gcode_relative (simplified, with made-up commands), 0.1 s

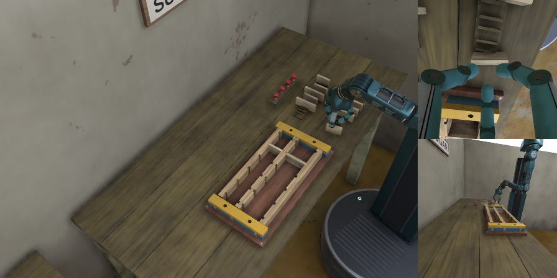R 158 -297 81, 1 0 -100, 11 99 1, 29, tips 0 -23 152, 20 11 152, -20 11 152. Base. Camera 1109 301 1260, -34 -55 -77, -80 60 -7

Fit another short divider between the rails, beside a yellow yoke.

G91 G1 X-1.9 Y0.0 Z-5.1 A-0.2 B0.3 C0.5 S29.5
